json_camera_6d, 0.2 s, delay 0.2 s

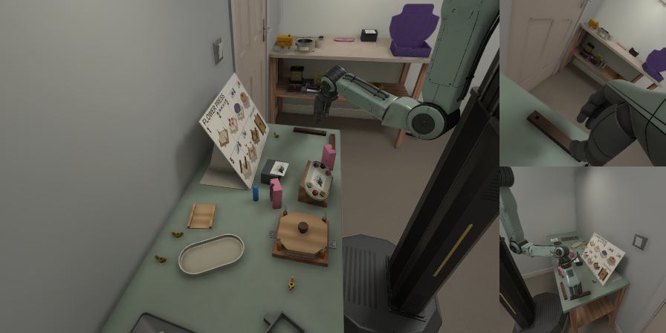R 296 -212 1204, -1 76 65, 19 -63 75, 33, tips 20 30 148, 28 82 150, 5 82 149, -16 83 145. Base. Camera 677, -4 -78 -62
{"arm": {"position": [0.296, -0.212, 1.204], "rotation": [-0.981, -0.135, 0.140, 0.194, -0.633, 0.749], "gripper": 0.033, "thumb": [0.020, 0.030, 0.148], "index": [0.028, 0.082, 0.150], "middle": [0.005, 0.082, 0.149], "ring": [-0.016, 0.083, 0.145]}, "base": [0.000, 0.000, 0.000]}

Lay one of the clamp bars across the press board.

{"arm": {"position": [0.289, -0.174, 1.238], "rotation": [-0.981, -0.134, 0.140, 0.194, -0.633, 0.749], "gripper": 0.035, "thumb": [0.020, 0.029, 0.148], "index": [0.028, 0.083, 0.150], "middle": [0.005, 0.083, 0.149], "ring": [-0.016, 0.084, 0.145]}, "base": [0.000, 0.000, 0.000]}
